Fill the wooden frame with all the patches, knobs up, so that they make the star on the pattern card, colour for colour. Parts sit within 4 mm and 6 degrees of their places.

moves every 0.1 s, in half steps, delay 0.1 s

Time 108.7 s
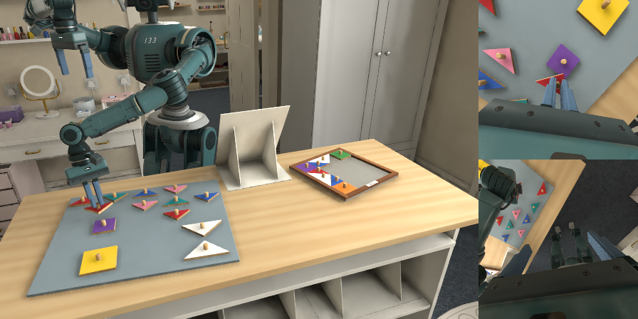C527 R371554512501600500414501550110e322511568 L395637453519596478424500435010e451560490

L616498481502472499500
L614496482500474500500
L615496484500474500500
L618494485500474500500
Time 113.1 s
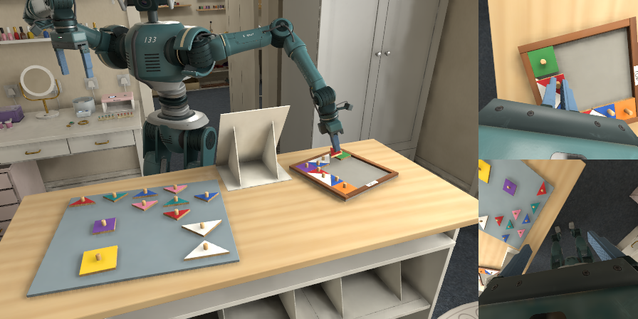C527 R371554512501600500414501550110e322511568 L588639539528596504512500401010e538536582

hold
L500502500
L500518500500502500500
L503534501
L502536499
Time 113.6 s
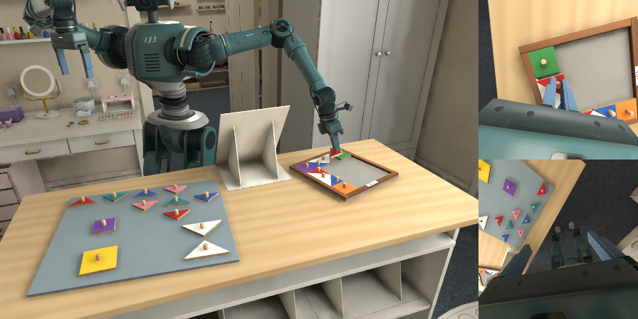C527 R371554512501600500414501550110e322511568 L588640540528596504512500401010e538537581

L500526500
L499516507
L498510510
L499506507
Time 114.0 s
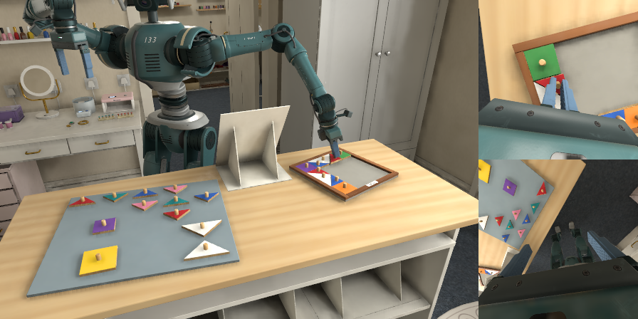C527 R371554512501600500414501550110e322511568 L589646540528596504511500401010e539540580

L499502503500500500513
hold
hold
hold
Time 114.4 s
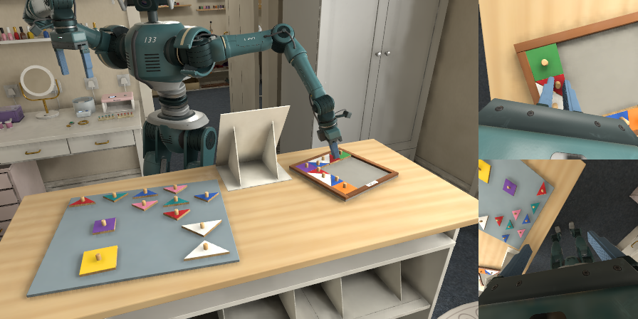C527 R371554512501600500414501550110e322511568 L588647541528596503511500401023e539541580

hold
hold
L500480500
L500462496
L493466472500502504500
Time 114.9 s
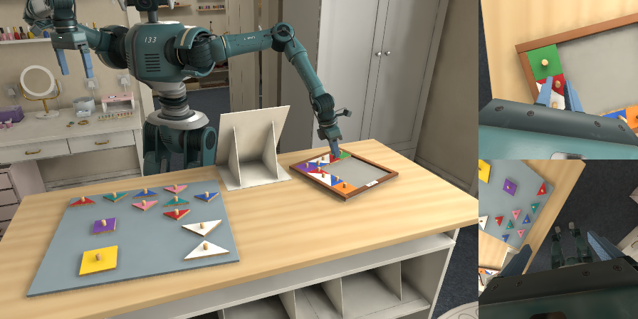C527 R371554512501600500414501550110e322511568 L588644541528596503511500401023e539540580

L482484442498502510500e505506479
L473494413497502513500e510520461
L467494396498504514500e509522448
L459492393498504514500e508516440
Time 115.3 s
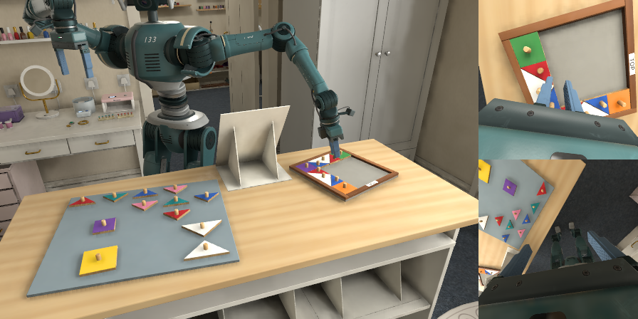C527 R371554512500600500414501550110e322511568 L584640528521598502510500400023e539539577

L453490394498504514500e505514439
L449492396498504514500e503518436
L445492400500506513500e500518435
L438490401499506512500e497516441
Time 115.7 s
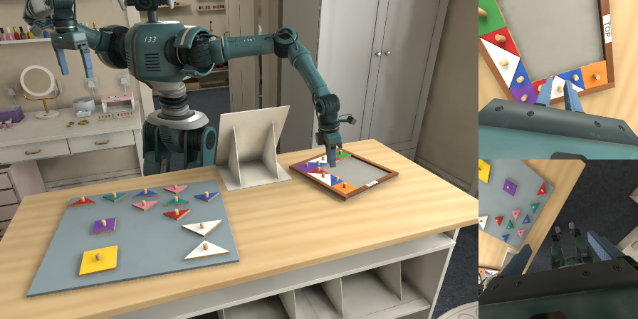C527 R371554512501600500414501550110e322511568 L575638506511599501506500400023e540543564

L434490406499506512500e494514440
L429490413500504509500e491510444
L423488416499506507500e491510446
L417488421499506507500
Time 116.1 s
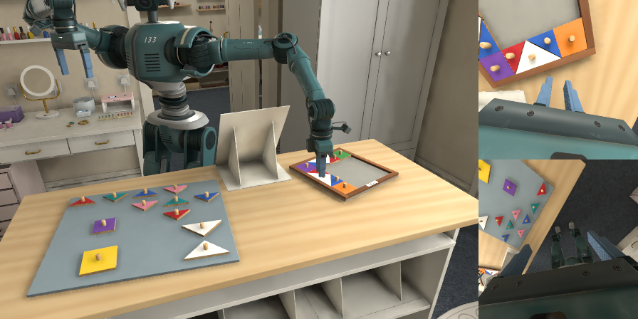C527 R371554512501600500414501550110e322511568 L560636487504600501502501400023e539545551

L411488427498506505500
L406488434499508503500
L404486439501508502500
L401486447500508500500
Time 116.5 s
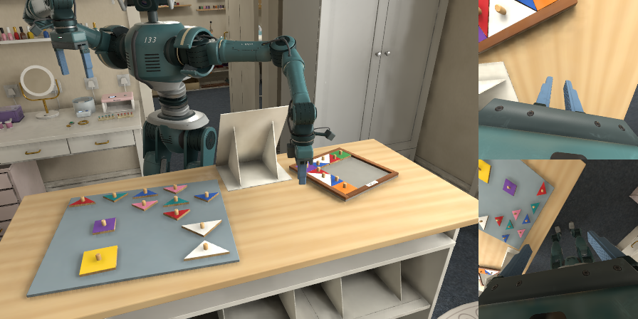C527 R371554512501600500414501550110e322511568 L542633472501600500497500400023e537547541

L399486453499508498500
L397484456498508496500
L394484460500510496500
L393484467499510494500
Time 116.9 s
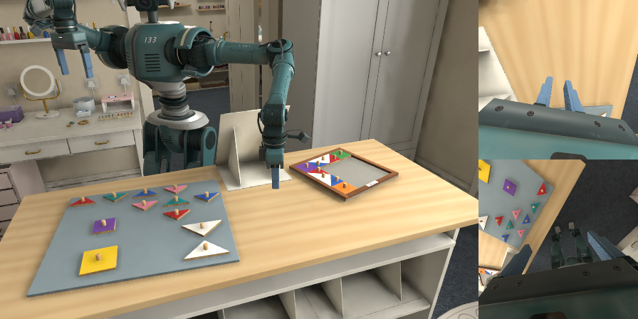C527 R371554512500600500414501550110e322511568 L521629462503600499491500400023e533548532

L392484470498510492500
L392482472500512491500
L392484474499514489500
L392486477498514487500
